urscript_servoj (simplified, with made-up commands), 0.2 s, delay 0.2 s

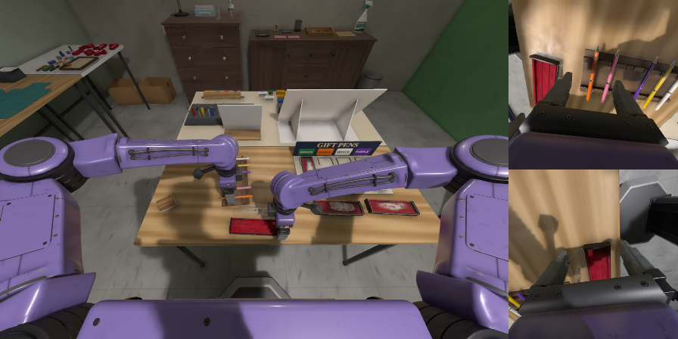R joints 108 36 62 129 -66 -80 21, 346 -86 48, 0 0 -100, -100 -2 0, 94. L joints 104 33 70 107 -56 -89 12, 454 84 75, 0 0 -100, 100 8 0, 75. Torso joints 663. Base. Head 0 52. Camera 126 0 612, 62 0 -78, 0 -100 0
right: servoj([1.8837, 0.6311, 1.0859, 2.2501, -1.1531, -1.4012, 0.3642])
right: rq_move(0)
left: servoj([1.8071, 0.5787, 1.2167, 1.8757, -0.9848, -1.5508, 0.2047])
left: rq_move(52)
set_torso([0.663])
set_base([0.000, 0.000, 0.0000])
set_head([-0.0006, 0.9008])

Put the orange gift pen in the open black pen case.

left: servoj([1.7940, 0.5762, 1.2098, 1.8743, -1.0057, -1.5368, 0.2031])
left: rq_move(161)
set_base([0.000, 0.000, 0.0001])
